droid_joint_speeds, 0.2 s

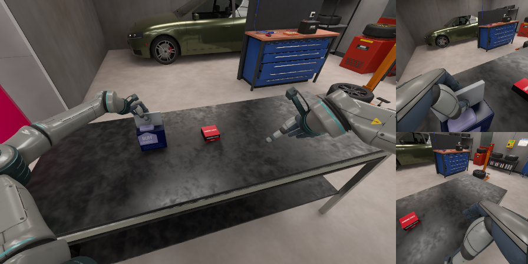R joints 137 38 54 103 76 61 -92, 606 -63 278, 14 50 -85, 87 -47 -13, 93, tips 15 -10 122, 21 103 119, 4 105 123, -13 105 119, -28 101 98. L joints 124 74 48 75 97 44 -157, 645 485 171, 26 -43 -86, -86 -51 -1, 6, tips 15 -38 121, 21 -59 122, 3 -58 123, -13 -57 119, -27 -59 107. Torso joints 786. Camera 129 31 632, 71 28 -65, 37 -93 0

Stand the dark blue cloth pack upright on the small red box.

[0.00, 0.00, 0.00, -0.01, 0.00, 0.00, 0.00, 0.00, 0.000, 0.000, 0.000, 0.000, 0.000, 0.000, 0.000, 0.000, 0.000, 0.000, 0.000, 0.000, 0.000, 0.000, 0.000, -0.01, 0.00, 0.00, -0.01, 0.01, 0.00, 0.00, 1.00, 0.000, 0.000, 0.000, 0.000, 0.006, 0.000, 0.003, 0.007, -0.001, 0.000, 0.000, 0.000, 0.000, -0.006, 0.000, 0.000]
